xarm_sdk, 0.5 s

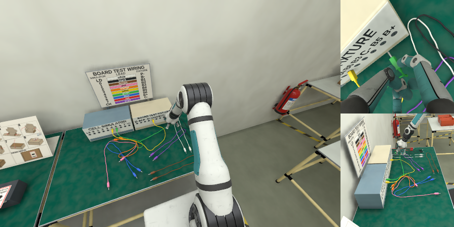R 745 -84 937, 51 0 -86, -86 5 -51, 39, tips 0 28 99, 11 -3 144, 16 22 109, -16 22 108, -11 -1 144. Base. Camera 22 159 1731, 69 -24 -68, -32 -95 0
arm.set_servo_cartesian([745.3, -84.4, 937.4, -149.2, 1.2, -92.4])
arm.set_gripper_position(212)
arm.move_thumb(0.0, 28.4, 99.5)
arm.move_index(11.3, -2.6, 143.9)
arm.move_middle(16.2, 22.2, 108.7)
arm.move_ring(-16.1, 22.0, 108.2)
arm.move_little(-11.4, -0.9, 144.1)
base.move(0.0, 0.0, 0.0)

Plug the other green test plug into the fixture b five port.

arm.set_servo_cartesian([778.0, -84.4, 937.7, -149.1, 1.9, -94.8])
arm.move_thumb(0.0, 28.5, 99.8)
arm.move_index(-1.3, -1.2, 136.1)
arm.move_middle(15.7, 22.2, 109.0)
arm.move_ring(-15.6, 22.2, 107.8)
arm.move_little(0.7, -0.3, 137.4)
